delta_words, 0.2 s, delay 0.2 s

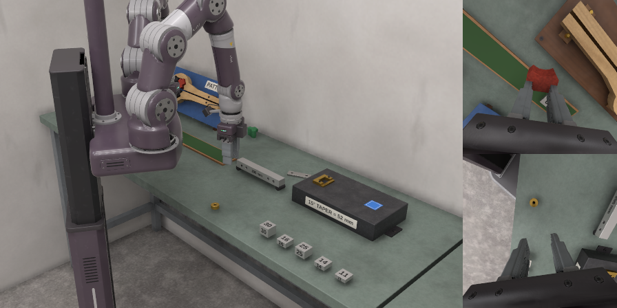R -1 768 1540, 0 100 -1, 42 1 91, 38. L -251 833 2065, 1 100 -1, -97 1 25, 27. Base. Camera 961, 0 44 90, 100 0 0

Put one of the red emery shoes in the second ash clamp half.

R right 0 L left 119 down 1 away 51 cw 44 close 27 B500500500
